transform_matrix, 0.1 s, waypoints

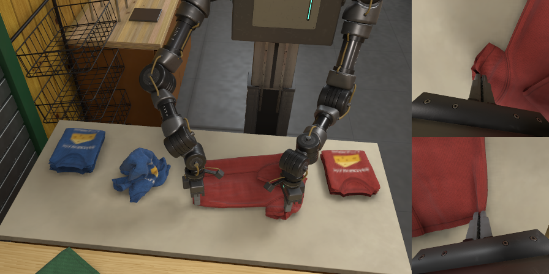R 534 -255 21, 12 4 -99, 96 25 12, 3. L 538 65 37, 9 3 -100, -96 -25 -9, 2. Base. Camera 1431 -110 1205, -72 -9 -69, -12 99 0
right matrix: -0.255 0.960 0.117 0.534 0.967 0.252 0.042 -0.255 0.010 0.123 -0.992 0.021; gripper: 0.003
left matrix: 0.250 -0.964 0.088 0.538 -0.968 -0.248 0.029 0.065 -0.006 -0.093 -0.996 0.037; gripper: 0.002
base: 0.000 0.000 0.000

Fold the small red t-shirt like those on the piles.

right matrix: -0.257 0.946 0.199 0.532 0.966 0.246 0.077 -0.256 0.024 0.212 -0.977 0.029; gripper: 0.005
left matrix: 0.251 -0.956 0.155 0.531 -0.968 -0.245 0.054 0.064 -0.014 -0.164 -0.986 0.053; gripper: 0.005
base: 0.000 0.000 -0.001
